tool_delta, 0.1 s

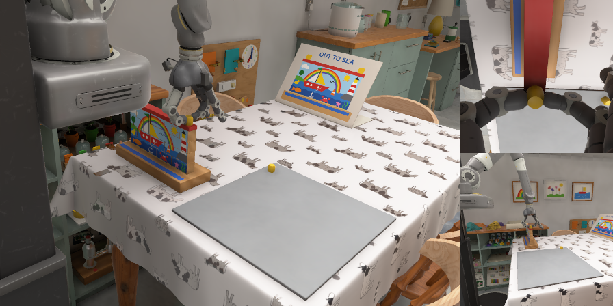R -80 420 1074, 1 100 2, 69 -2 73, 17, tips 0 -22 156, 30 95 176, 0 17 157, -30 102 174. Base. Camera 612, 3 43 90, 100 -8 0

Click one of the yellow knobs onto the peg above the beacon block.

R500499500501500500485t500514494i500500500m500476488r500506496 B500500500
